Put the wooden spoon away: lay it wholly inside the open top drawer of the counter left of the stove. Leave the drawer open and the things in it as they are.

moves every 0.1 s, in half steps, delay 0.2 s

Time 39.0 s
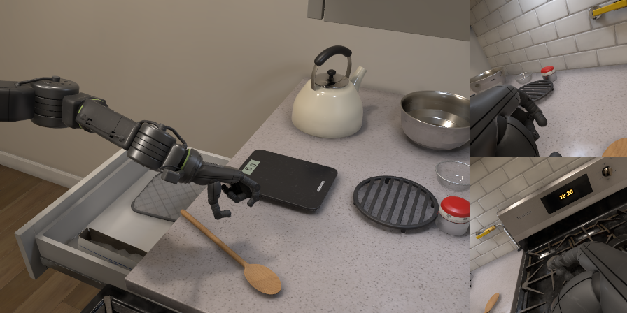C534 R404606348566539564566511426081t513490603i518589604m503590605r489590602l476588586e328579271 L502645417535588467411521460020t513483590i514438591m505463562r492466555l482467550e405612472

L483566496498468523500
L490538499500482512500
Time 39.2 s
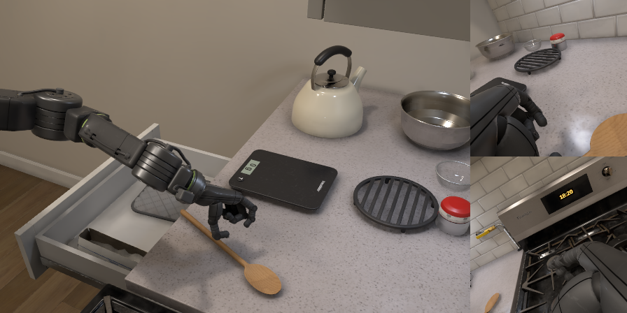C534 R404606348566539564566511426081t513490603i518589604m503590605r489590602l476588586e328579271 L499658416527591469419504442020t513483590i514438591m505463562r492466555l482467550e408617463

L493516500
L496504500
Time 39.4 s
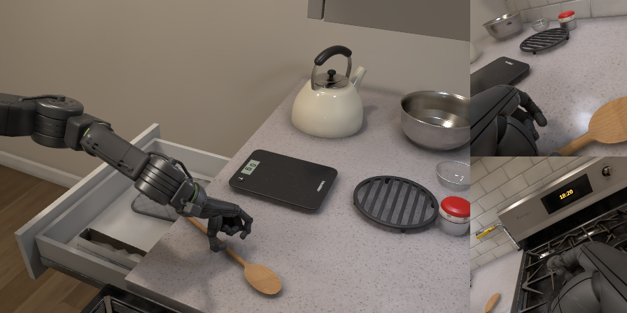C534 R404606348566539564566511426081t513490603i518589604m503590605r489590602l476588586e328579271 L498662416524592471423500437020t513483590i514438591m505463562r492466555l482467550e409618461

hold
L497498499500500500500
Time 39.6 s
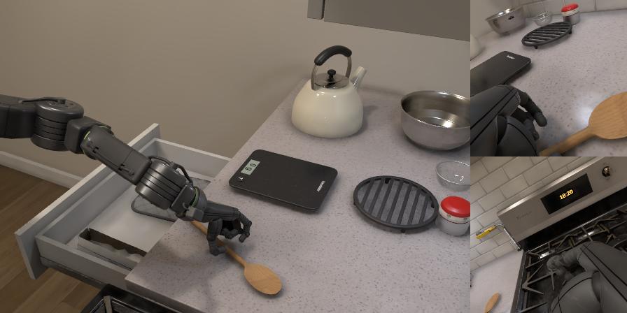C534 R404606348566539564566511426081t513490603i518589604m503590605r489590602l476588586e328579271 L498663416524593471423500436020t513483590i514438591m505463562r492466555l482467550e409618460

hold
hold
L497496499
L496494500
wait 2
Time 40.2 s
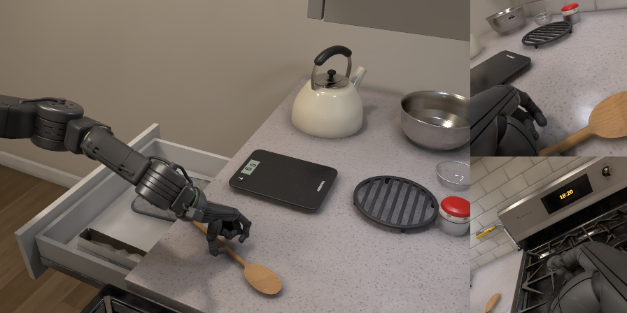C534 R404606348566539564566511426081t513490603i518589604m503590605r489590602l476588586e328579271 L498663416524593471423500436020t513483590i514438591m505463562r492466555l482467550e409618460

L497498499
hold
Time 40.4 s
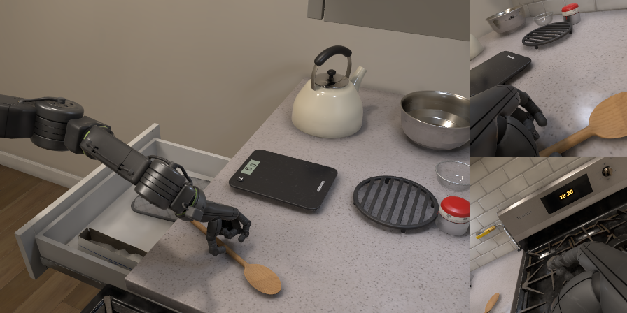C534 R404606348566539564566511426081t513490603i518589604m503590605r489590602l476588586e328579271 L498663416524593471423500436020t513483590i514438591m505463562r492466555l482467550e409618461

hold
Li500501500
L500502500t500496499i500504499m500500499r500500499l500500499
L500508500t500499500i500501500m500500501r500501500l501500500
L502510499m500500501l501500500
L503510501m500500501r500500501l500500501
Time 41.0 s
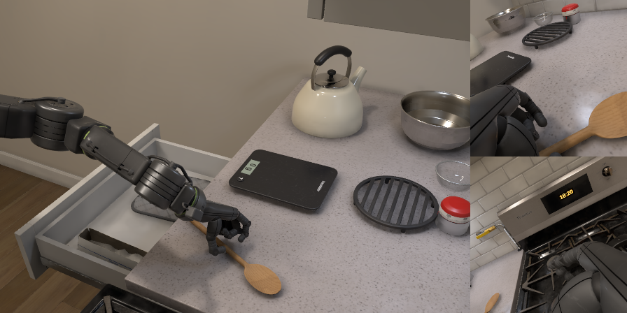C534 R404606348566539564566511426081t513490603i518589604m503590605r489590602l476588586e328579271 L498663416524593471423500436019t513483590i514439591m505463562r492466555l482467550e409618460

L503510501
L501512502
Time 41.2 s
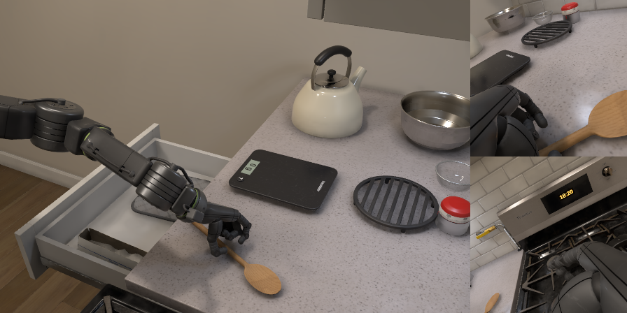C534 R404606348566539564566511426081t513490603i518589604m503590605r489590602l476588586e328579271 L498664416524593471423500436018t513482590i514440591m505463563r492467555l483467550e409618460

L498512501
L497512499
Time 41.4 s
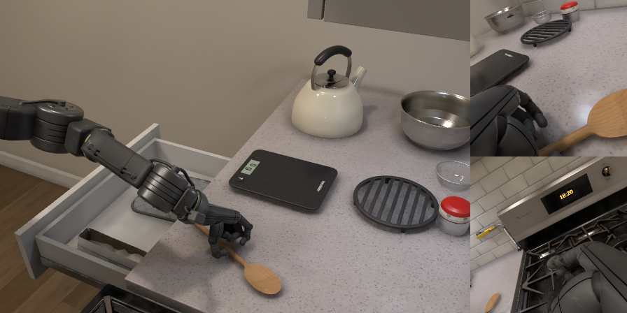C534 R404606348566539564566511426081t513490603i518589604m503590605r489590602l476588586e328579271 L499666416524593471423500436018t513482590i514439591m505463563r492466556l482467550e409619459

L497512499
L497512499
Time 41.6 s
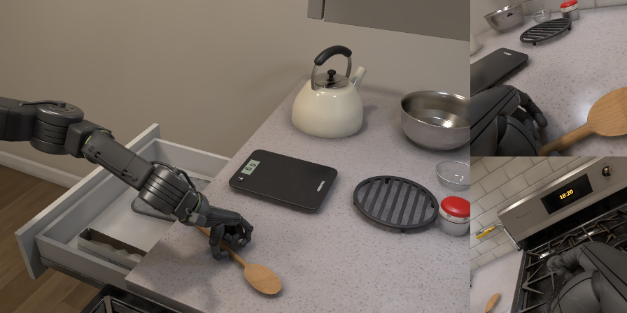C534 R404606348566539564566511426081t513490603i518589604m503590605r489590602l476588586e328579271 L499667416524593471423500436018t513482590i514439591m505463563r492466556l482467550e409619459

L497512499
L497498499
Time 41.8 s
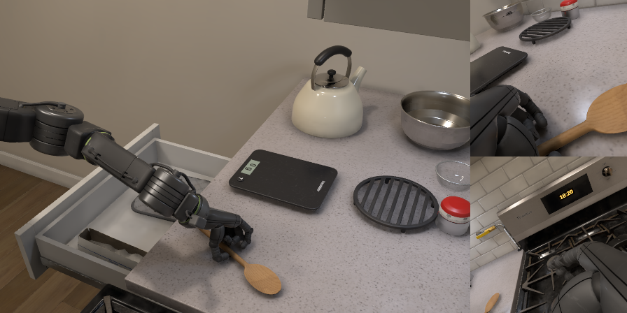C534 R404606348566539564566511426081t513490603i518589604m503590605r489590602l476588586e328579271 L499668416524593471423500436018t513482590i514439591m505463563r492466556l482467550e409620458

hold
hold
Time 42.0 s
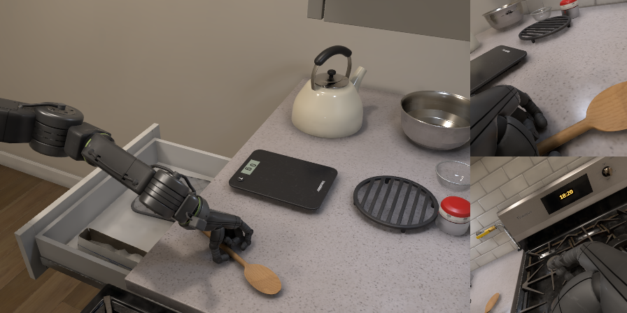C534 R404606348566539564566511426081t513490603i518589604m503590605r489590602l476588586e328579271 L499669416524593471423500436018t513482590i514439591m505463563r492466556l482467550e409620458

hold
Lt500500501
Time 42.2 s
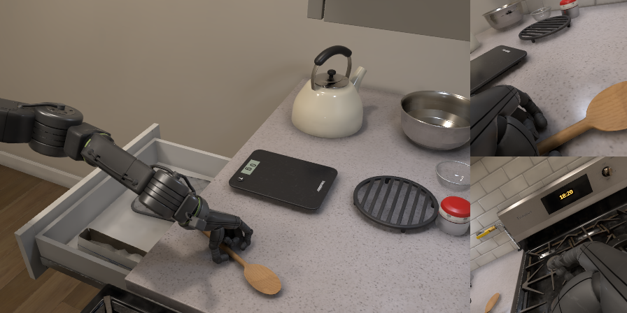C534 R404606348566539564566511426081t513490603i518589604m503590605r489590602l476588586e328579271 L499669416524593471423500436018t514482590i514439591m505463563r492466556l482467550e409620458

hold
hold
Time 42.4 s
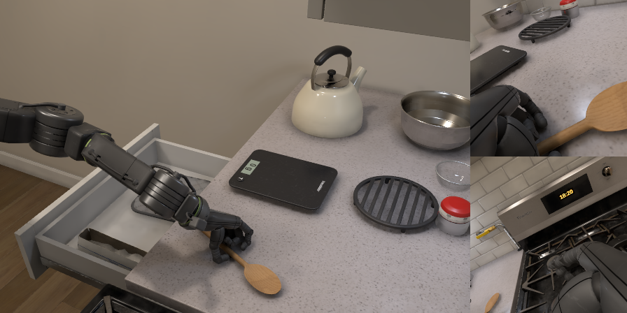C534 R404606348566539564566511426081t513490603i518589604m503590605r489590602l476588586e328579271 L499669416524593471423500436018t514482590i514439591m505463563r492466556l482467550e409620458

Lt500498500i500502500
Lt501495500i501505500
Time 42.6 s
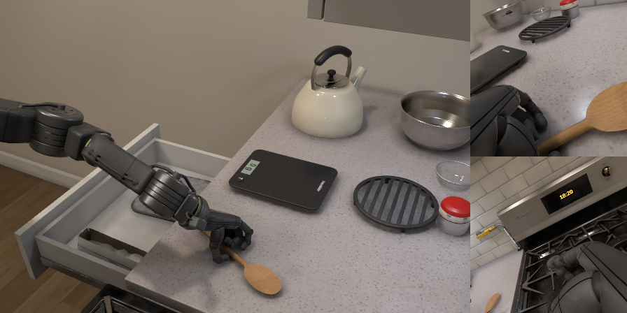C534 R404606348566539564566511426081t513490603i518589604m503590605r489590602l476588586e328579271 L499668416524593471423500436018t514482591i514439591m505463563r492466556l482467550e409620458

hold
Li501505500
